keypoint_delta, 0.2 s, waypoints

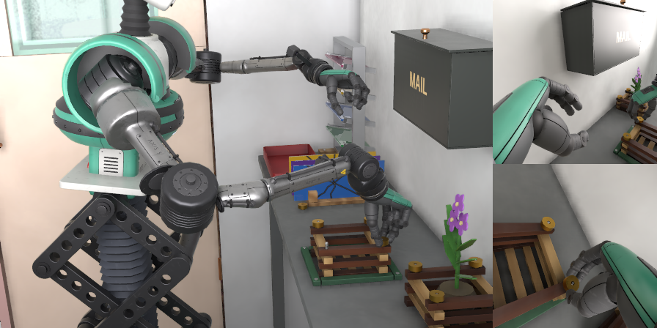R 255 556 1247, 0 100 1, 71 0 70, 16, tips 12 34 123, 23 64 125, 6 64 124, -10 43 56, -22 42 51. L 237 350 1588, 6 71 -71, -83 43 36, 32, tips 15 -23 124, 24 -71 125, 6 -70 125, -10 -40 66, -21 -39 59. Base. Camera 641, -1 29 96, 100 4 0

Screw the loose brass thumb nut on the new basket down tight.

R500500500497500497504500503t500498500i500501500m500502500r501500500l500500500 L500500500t500500500i500500500m500500500r500500500l501500499 B500500500
